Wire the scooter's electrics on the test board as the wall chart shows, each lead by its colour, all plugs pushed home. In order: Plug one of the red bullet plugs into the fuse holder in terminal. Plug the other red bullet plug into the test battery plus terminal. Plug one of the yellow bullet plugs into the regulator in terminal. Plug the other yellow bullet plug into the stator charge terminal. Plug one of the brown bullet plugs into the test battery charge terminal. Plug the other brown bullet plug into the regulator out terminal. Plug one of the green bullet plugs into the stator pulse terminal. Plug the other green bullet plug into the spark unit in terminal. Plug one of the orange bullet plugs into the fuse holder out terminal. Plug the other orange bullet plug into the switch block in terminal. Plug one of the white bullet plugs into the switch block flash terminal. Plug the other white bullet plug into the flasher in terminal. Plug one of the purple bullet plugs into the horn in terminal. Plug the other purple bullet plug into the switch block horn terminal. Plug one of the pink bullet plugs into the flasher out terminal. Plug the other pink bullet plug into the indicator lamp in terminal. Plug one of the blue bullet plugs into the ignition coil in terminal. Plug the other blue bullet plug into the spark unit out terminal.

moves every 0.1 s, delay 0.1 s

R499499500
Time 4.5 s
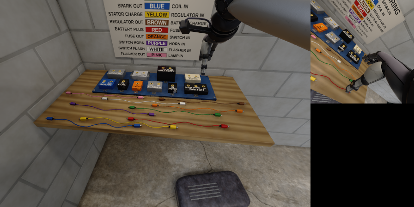C543 R538548348500600500523500597081t513490603i518589604m503590605r489590602e563518257 E513543

E490503
E464511
R499500499 E432521
E409528
E405529
E424523
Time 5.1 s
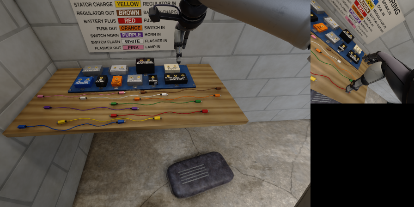C547 R512547354500600500502500600081t513490603i518589604m503590605r489590602e555517270 E501547

hold
hold
hold
hold
hold
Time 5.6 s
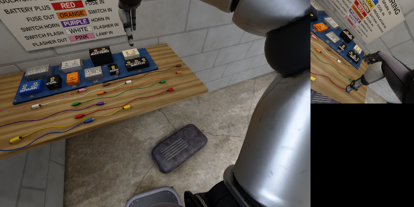C551 R479545354500600500476500597081t513490603i518589604m503590605r489590602e543515284 E486551

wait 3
Ri498500500m500490501r500495501
Ri497500500m500463490r500472498
Ri496500500m501451469r501448478
Ri497500500m502464462r502454460
Rm501484472r500476459
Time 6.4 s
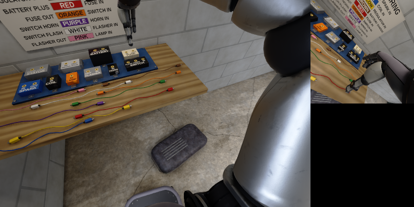C551 R479545354500600500476500597074t513490603i515589604m503563601r490570602e543515284 E486552

Rm501496488r501495475
Rm500498494
Rm500500496r501500497
R499498499
R499493499r500500499e500494500
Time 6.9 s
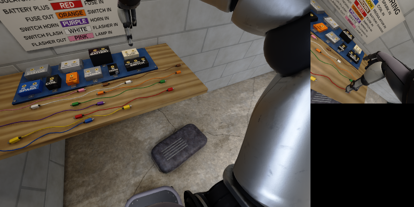C551 R479545354500600500476500597061t513489603i513589604m505536564r492534556e543515284 E486552

R499486499e500486500
R499477499e500478500
R499469499e498473500
R499465499e498471500
R499466499e498470500
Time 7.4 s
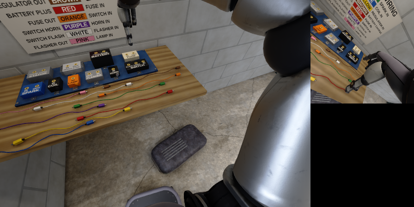C551 R479545354500600500476500597061t513489603i513589604m505537563r492534555e542514284 E486552

R499469499e499470500
R499469499e500470500
R499469500e500470500
R499469499e500470500
R499470499e500470500
